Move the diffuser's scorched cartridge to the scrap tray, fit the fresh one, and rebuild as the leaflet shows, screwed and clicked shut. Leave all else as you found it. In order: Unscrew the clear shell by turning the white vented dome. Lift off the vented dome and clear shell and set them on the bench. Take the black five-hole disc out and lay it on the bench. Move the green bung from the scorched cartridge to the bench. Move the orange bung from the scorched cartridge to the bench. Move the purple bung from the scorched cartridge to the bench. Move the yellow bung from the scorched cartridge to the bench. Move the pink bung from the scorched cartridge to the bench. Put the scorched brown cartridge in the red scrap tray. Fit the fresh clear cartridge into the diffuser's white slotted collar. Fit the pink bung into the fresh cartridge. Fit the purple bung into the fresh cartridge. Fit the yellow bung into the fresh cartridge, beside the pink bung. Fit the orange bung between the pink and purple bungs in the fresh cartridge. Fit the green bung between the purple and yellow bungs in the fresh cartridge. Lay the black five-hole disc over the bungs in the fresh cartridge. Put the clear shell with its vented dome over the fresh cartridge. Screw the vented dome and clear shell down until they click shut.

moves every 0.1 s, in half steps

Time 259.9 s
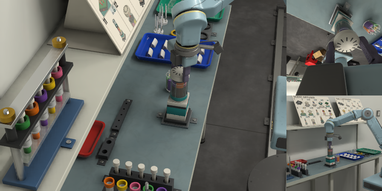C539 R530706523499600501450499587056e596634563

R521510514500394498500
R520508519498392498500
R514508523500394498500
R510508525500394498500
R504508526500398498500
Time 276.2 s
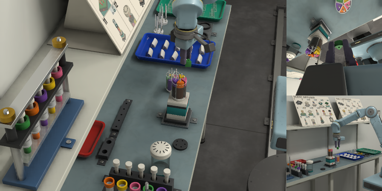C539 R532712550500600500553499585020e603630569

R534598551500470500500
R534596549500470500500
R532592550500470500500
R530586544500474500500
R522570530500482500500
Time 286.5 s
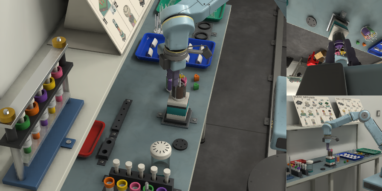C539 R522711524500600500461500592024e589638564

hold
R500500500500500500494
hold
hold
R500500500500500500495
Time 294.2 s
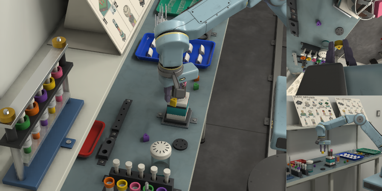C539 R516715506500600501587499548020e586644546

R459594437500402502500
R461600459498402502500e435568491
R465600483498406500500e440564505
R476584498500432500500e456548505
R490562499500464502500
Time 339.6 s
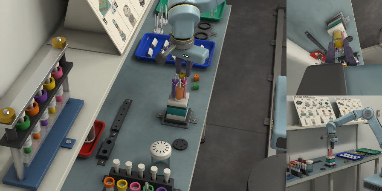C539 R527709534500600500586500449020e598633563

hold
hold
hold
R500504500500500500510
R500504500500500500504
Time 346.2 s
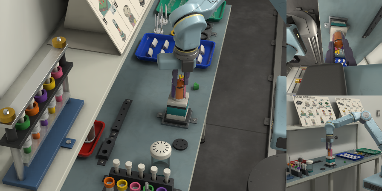C539 R529711523500600500400500493020e585641578

hold
hold
hold
hold
R500500500500500502510
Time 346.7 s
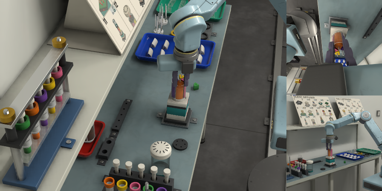C539 R529711523500600500400500493020e585641578

R500500500500500502504
R502494500
R502478498
R507458508500514500500
R517444533500544500500e543472513
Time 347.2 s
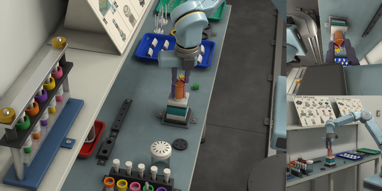C539 R529707523499600500400499497024e588639578

R525454562500574498500
R526496580498594498500
R525540584500604500500
R523568588500606500500
R523582588500604500500
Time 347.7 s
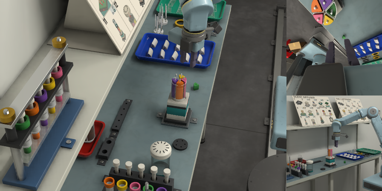C539 R536709543499600500431499573024e602631583

R523590588500602498500
R520590577500598498500
R513596563500596500500
R506596546500584500500
R502580524500554500500e461522509
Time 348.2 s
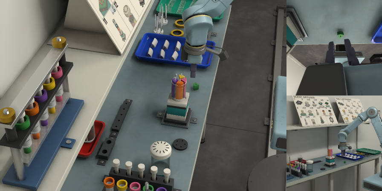C539 R540734562500600500514500599024e599633585

R501558508500528500500
R500528502
hold
hold
hold
hold
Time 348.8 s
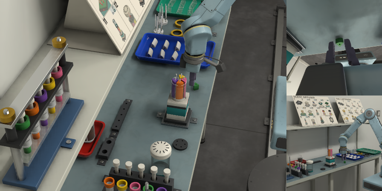C539 R540742563500600500526500597024e595635586

R502508500500502500500
R504516502500504500500
R504516502
R504512502
hold
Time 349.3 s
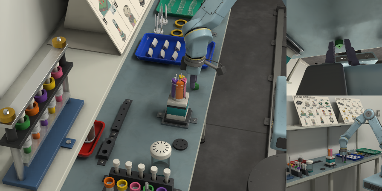C539 R541745564500600500527500596024e593636586

R500502502
hold
R500500500502500500494
hold
R500500500500500500500
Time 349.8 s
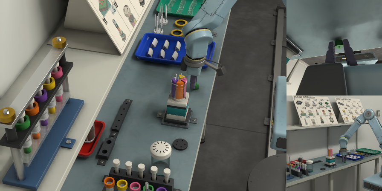C539 R541745564500600501527499596021e593636586

R500500500498500500496
R500500500
hold
hold
R498470496500502500500
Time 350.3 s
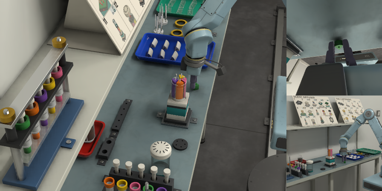C539 R541745564500600500527500596020e593636586

R493436490502506500500
R482412473502518500500
R468404454500528500500
R462398445498534498500
R461396443498536500500
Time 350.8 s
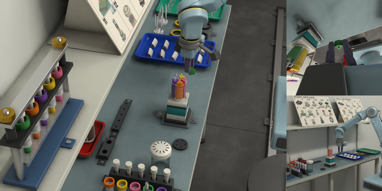C539 R534720554500600500548500587020e601631580

R461398441500536500500
R461404437500536500500
R452424428500538500500
R450452422500538500500e449528466
R459490435500528500500
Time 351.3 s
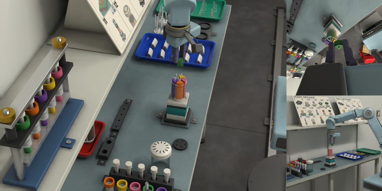C539 R523700535500600501575500567020e596633571

R475516458500516500500
R488520481
R496508494500502500500
R500500500
hold
hold
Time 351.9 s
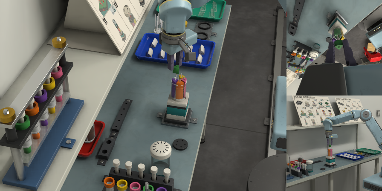C539 R520703531500600501578500563020e591636568

R500504500498496500500
R498508498498494500500
R498512498
R500514498500498500500
R502520500
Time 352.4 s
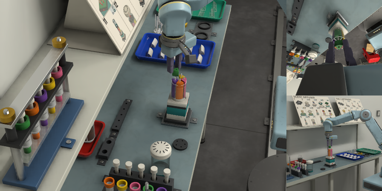C539 R520705531500600500576500565020e591637568

R500526500
R500530500
R500528500
R500516500
R500512500
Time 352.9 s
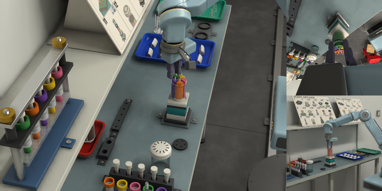C539 R520710531500600500576501565020e589638568

hold
hold
hold
hold
R500508500500500500510
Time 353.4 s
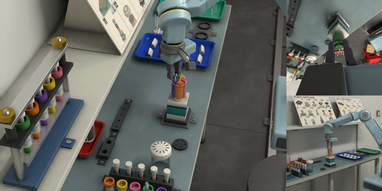C539 R520711531500600500576500565020e589638568

R500506500500500500504
R498496500
R496470500
R497452482500496500532
R502444450500488500500
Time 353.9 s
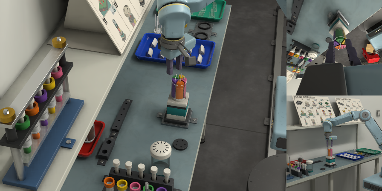C539 R520704529500600500574500567031e590638567

R505456415500478500500
R510482391500470500500
R509520387500468500500
R510556393500468500500
R509586411500468500500e461540461
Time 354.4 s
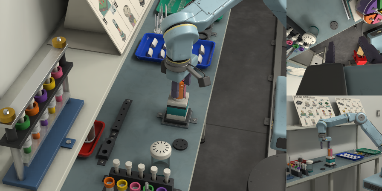C539 R522708501500600500553500585056e584643555

R509606431500468500500e460542471
R508616453500468500500e462542479
R508622475500470500500e463542489
R507616489498474500500
R506592498498482502500
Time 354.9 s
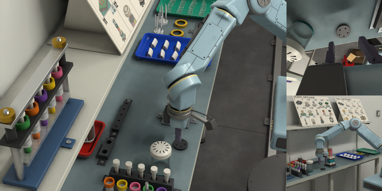C539 R524738492500600500529500596056e573655549

R504560502500490502500
R500530502
hold
R500498500
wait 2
R502510500
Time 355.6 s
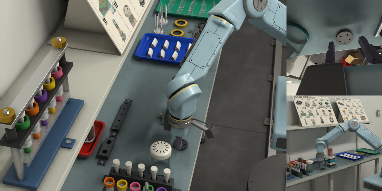C539 R524744492500600500526500597056e571658549

R502520500
R502522504
R503514508
R502508506
hold
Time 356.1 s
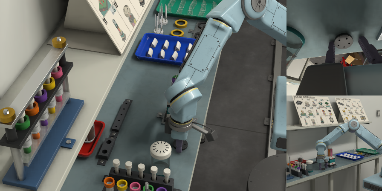C539 R525748493500600500526500597056e570659549

hold
R500498500500500500482
hold
R500500500
hold
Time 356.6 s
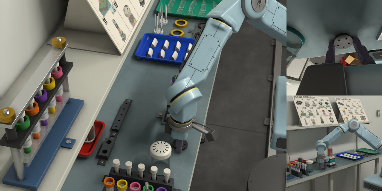C539 R525748493500600500526500597043e571658549

hold
hold
hold
R500500500500500500490
hold
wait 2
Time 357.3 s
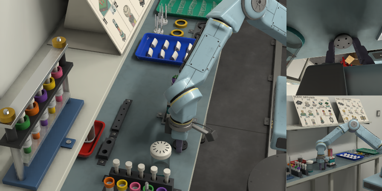C539 R525748493500600500526500597042e571659549

hold
R500468500
R500432502
R500400504500502500500
R499386510e532460520
